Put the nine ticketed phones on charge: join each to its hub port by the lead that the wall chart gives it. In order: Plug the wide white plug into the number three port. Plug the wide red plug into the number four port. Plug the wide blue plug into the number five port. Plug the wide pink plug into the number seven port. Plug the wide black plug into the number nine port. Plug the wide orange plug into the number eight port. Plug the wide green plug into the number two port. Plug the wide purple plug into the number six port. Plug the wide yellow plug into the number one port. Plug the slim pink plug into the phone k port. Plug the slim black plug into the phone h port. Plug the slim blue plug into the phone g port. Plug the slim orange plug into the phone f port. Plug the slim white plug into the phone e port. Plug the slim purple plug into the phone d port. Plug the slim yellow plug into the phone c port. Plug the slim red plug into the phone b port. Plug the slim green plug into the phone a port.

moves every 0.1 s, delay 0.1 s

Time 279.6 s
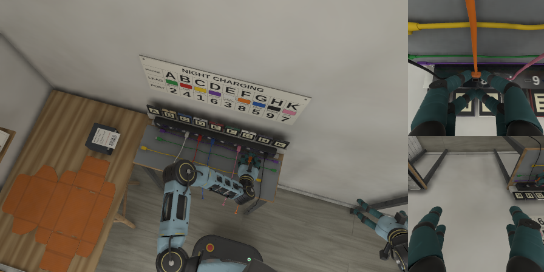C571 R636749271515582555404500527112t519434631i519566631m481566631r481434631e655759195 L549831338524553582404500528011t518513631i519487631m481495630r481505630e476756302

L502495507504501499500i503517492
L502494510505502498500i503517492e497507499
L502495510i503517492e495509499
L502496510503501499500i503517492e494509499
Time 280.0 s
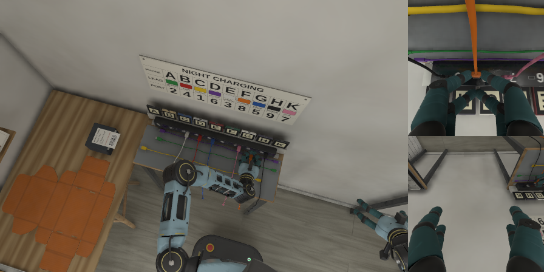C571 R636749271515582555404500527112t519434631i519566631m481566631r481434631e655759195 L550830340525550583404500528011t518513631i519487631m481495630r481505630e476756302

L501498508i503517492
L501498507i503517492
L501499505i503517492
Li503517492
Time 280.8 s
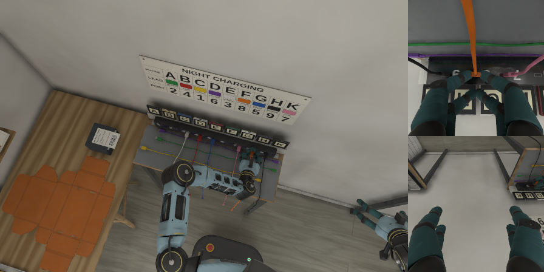C571 R636749270515582555404500527112t519434631i519566631m481566631r481434631e655759195 L551829344526548584404500529010t518513631i519487631m481495630r481505630e474758301

L499499502t500479489i503532480m500528480r500472480
Lt500477488i503535478m500531478r500469478
L499499504i503535477
L500500505i503535477
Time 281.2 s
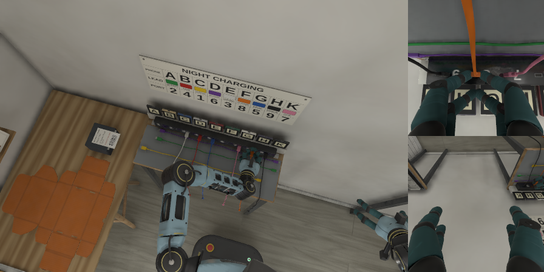C571 R636749270515582555404500527112t519434631i519566631m481566631r481434631e655759195 L551829344526548584404500529009t518512630i519487631m481495629r481505629e474758301

L501500506i503535477
L501500507i503535477
L501500508i503535477
L501500508i503535477
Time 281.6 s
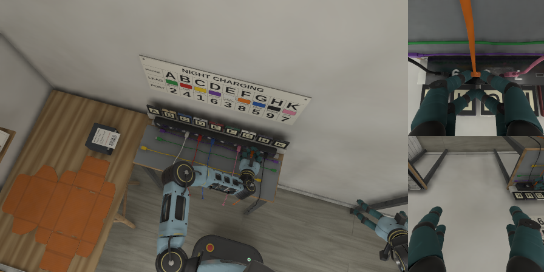C571 R636749270515582555404500527112t519434631i519566631m481566631r481434631e655759195 L551829344526548584404500529009t519512630i519487630m481495629r481505629e475758301

L501500508501500499500i503535477
L501499508t499477488i503534478
L501500509i503534478
L501500510i503534478
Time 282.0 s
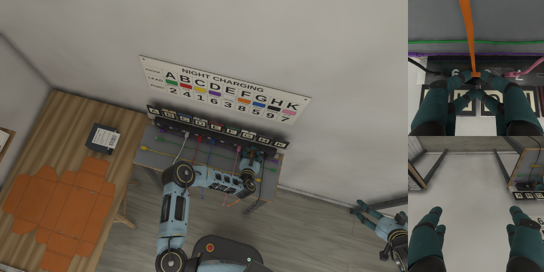C571 R636749270515582555404500527112t519434631i519566631m481566631r481434631e655759195 L551829345526548584404500530009t519512630i519487630m481495629r481505629e475758301

L501500508i503535477
L501499507i503534478
Li503534478
Li503534478
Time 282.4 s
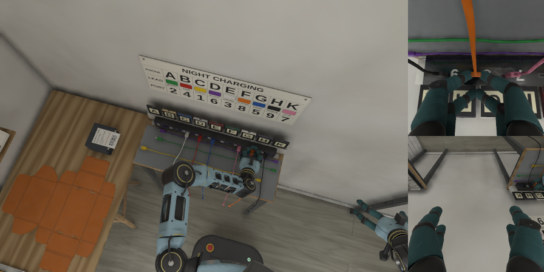C571 R636749270515582555404500527112t519434631i519566631m481566631r481434631e655759195 L551829346526548584404500530009t518513630i519487630m481495629r481505629e475759301

Li503534478
Li503534478
Li503534478
Li503534478
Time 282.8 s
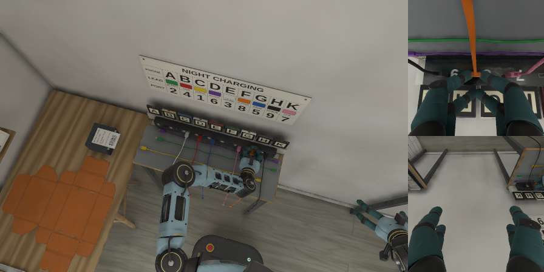C571 R636749270515582555404500527112t519434631i519566631m481566631r481434631e655759195 L551829346526548584404500530009t518513630i519487630m481495629r481505629e475759301

Li503534478
Li503534478
Li503534478
Li503534478
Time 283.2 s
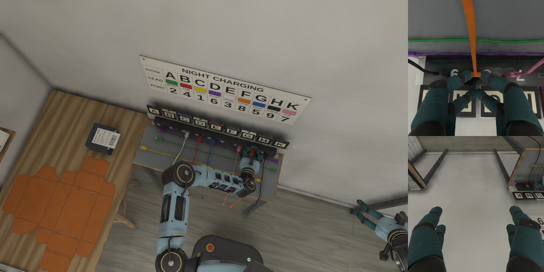C571 R636749270515582555404500527112t519434631i519566631m481566631r481434631e655759195 L551829346526548584404500530009t518513630i519487630m481495629r481505629e475759301

Li503534478
Li503534478
Li503534478
Li503534478
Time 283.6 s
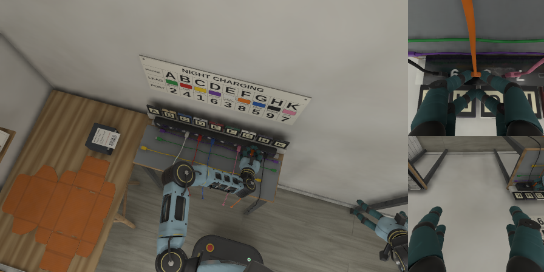C571 R636749270515582555404500527112t519434631i519566631m481566631r481434631e655759195 L551829346526548584404500530009t518513630i519487630m481495629r481505629e475759301

L500499504i503534478
L500499502i503534478
L499499500i503534477
L499499499i503534477
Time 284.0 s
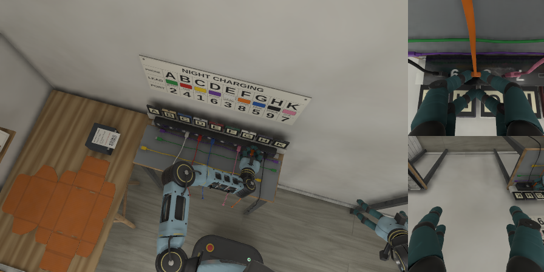C571 R636749270515582555404500527112t519434631i519566631m481566631r481434631e655759195 L551829346526548584404500530009t518513630i519487630m481495629r481505629e475759301

Li503535477
Lt500487495i502521490m500518490r500482490
Lt500499499i500502499m500502499r500498499
Lt500502500i500498500m500498500r500502500
Lt500504500i500496500m500496500r500504500
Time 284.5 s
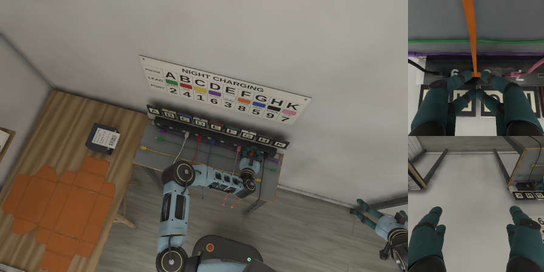C571 R636749271515582555404500527112t519434631i519566631m481566631r481434631e655759195 L551829345526548584404500529011t518513630i519487630m481495630r481505630e474759301

Lt500507500i500493500m500489500r500511500
Lt500508500i500492500m500489500r500512500
Lt500504500i500496500m500490501r500510501
Lt500500501m500494501r500506501
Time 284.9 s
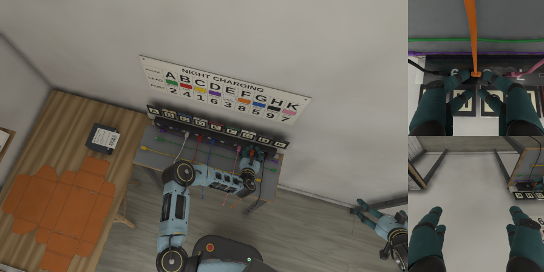C571 R636749271515582555404500527112t519434631i519566631m481566631r481434631e655759195 L552829346526547584404500529023t518520630i519481631m481486630r481514630e475759301

Lm500496501r500503501
hold
hold
Lr500501500
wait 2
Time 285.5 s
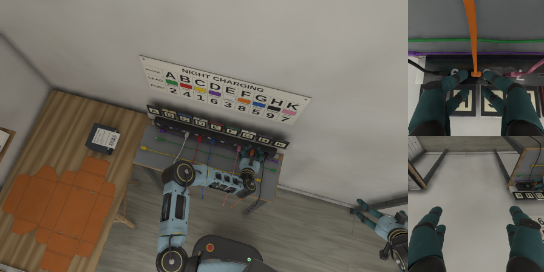C571 R636749271515582555404500527112t519434631i519566631m481566631r481434631e655759195 L551829346526547584404500529025t518520631i519479631m481480631r481520631e475759301

L498496496
L497492493
L494485488499499500500
L490479484498498500500e490484502
L481476481496495501500
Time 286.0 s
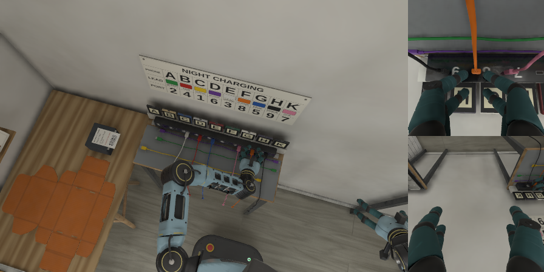C571 R636749271515582555404500527112t519434631i519566631m481566631r481434631e655759195 L551827344526548584404500529025t518520631i519479631m481480631r481520631e473758302

L473475481493491502500t501494500i500504501m500505500r500495500
L464476482490487502500
L458478484488484502500t500494499i500504500m500505500
L453482489487482502500t500494500i500505500m500505500r500495500
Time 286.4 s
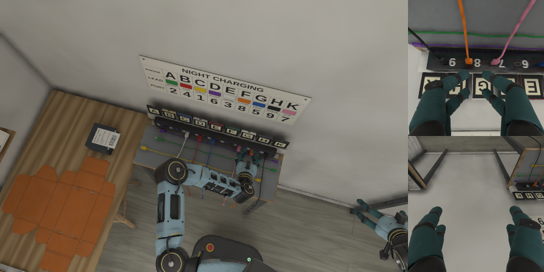C571 R636749271515582555404500527112t519434631i519566631m481566631r481434631e655758194 L544820338519553582402501522019t519516631i519481631m481482631r481518631e468752302

L451486494488480501500t500495500i500506500m500505500r500495500e472488495
L450491501490478500500m500505500r500495500e476489495
L449495507492476499500i500505500m500504500r500496500e475495494
L449498511493475498500t500497499i500504499m500504499r500496499e478497494
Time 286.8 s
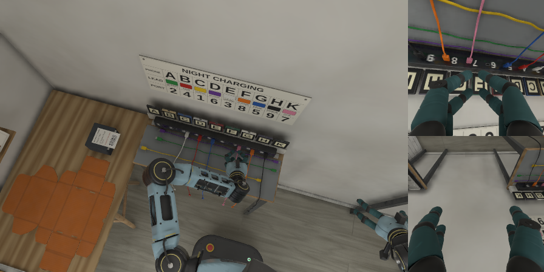C571 R636749271515582555404500527112t519434631i519566631m481566631r481434631e655759195 L529815336502564577400502502008t519510631i519487631m481488631r481512631e458748300

L449500513494474497500t500494497i500509496m500509496r500491496
L449500514495474497500t499500500i500501500m500501500r500499500
L448501514495475497500t500502501i500500501m500499501
L448500514495475497500
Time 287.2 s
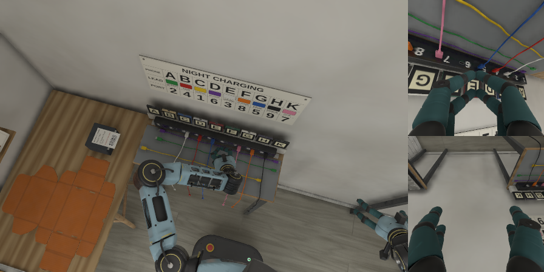C571 R636749271515582555404500527112t519434631i519566631m481566631r481434631e655759195 L512815340484570570403504475000t519507630i519492630m481493629r481507629e451747298

L449501514495475497500
L449500514495475497500
L449500514495475497500e483499491
L449500514495475497500e484498491
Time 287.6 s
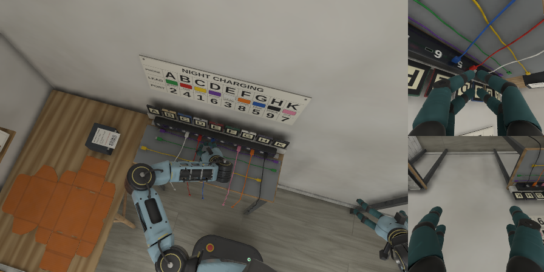C571 R636749271515582555404500527112t519434631i519566631m481566631r481434631e655759195 L496815344469574559414505449003t519509631i519490631m481491631r481509631e443748295

L449500514495475497500e486498492
L449501514495475497500
L449500514495475497500
L449501514495475497500
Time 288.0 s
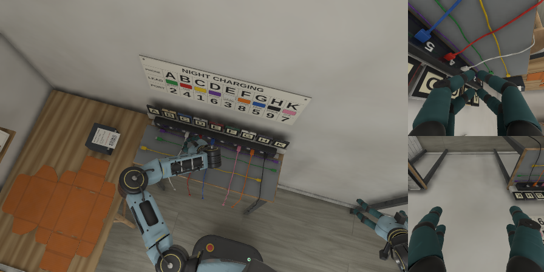C571 R636749271515582555404500527112t519434631i519566631m481566631r481434631e655759195 L480816349457579545431504428003t519509631i519490631m481491631r481509631e438747292

L449502515495476497500
L449506517496479497500
L451512520496483498500
L454520523498488498500
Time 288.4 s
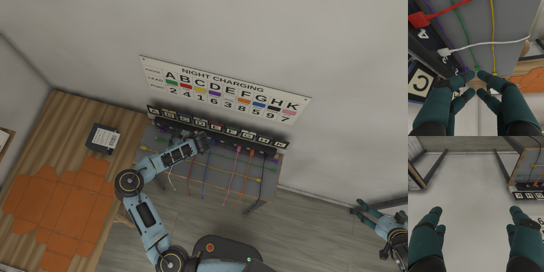C571 R636749271515582555404500527112t519434631i519566631m481566631r481434631e655759195 L466817353451582530450501413003t519509631i519490631m481491631r481509631e435749291

L459525525499493499500e507509505
L467524522
L477519517
L487512510
